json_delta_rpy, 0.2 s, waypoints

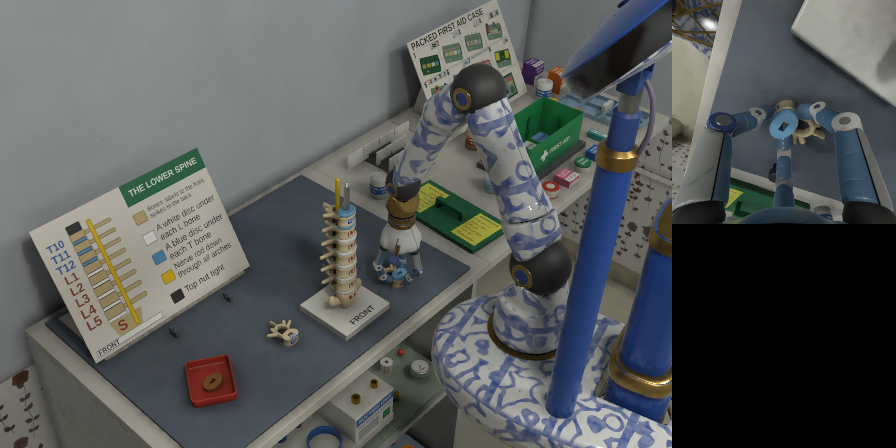R 397 -96 832, -1 0 -100, 98 -19 -1, 31, tips 0 -22 147, 21 13 147, -21 12 147. Base. Camera -268 1214 2102, 43 -67 -61, -85 -53 -1

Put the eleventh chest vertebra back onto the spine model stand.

{"arm": {"position": {"x": 0.3, "y": -0.2, "z": -0.2}, "grip": 0.10, "thumb": {"thumb_x": 0.0, "thumb_y": 5.0, "thumb_z": -3.0}, "index": {"index_x": -9.0, "index_y": -6.0, "index_z": -4.0}, "middle": {"middle_x": 11.0, "middle_y": -7.0, "middle_z": -4.0}}, "base": {"forward": 0.1, "left": 0.0, "turn_left": 0.0}}
